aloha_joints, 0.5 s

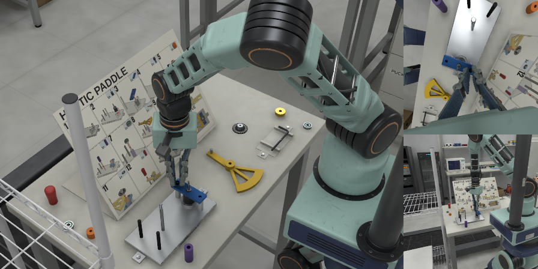R joints -66 37 -57 127 49 42 34, 389 121 83, 0 0 -100, 86 52 0, 9. Torso joints 377. Base. Camera -88 796 1008, 38 -62 -69, -86 -52 0
[-1.159, 0.648, -0.993, 2.211, 0.856, 0.736, 0.597, 0.06, 0.377, 0.000, 0.000, 0.000]

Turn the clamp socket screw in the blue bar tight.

[-1.274, 0.798, -1.163, 2.210, 1.033, 0.870, 1.439, 0.00, 0.378, 0.000, 0.000, 0.000]
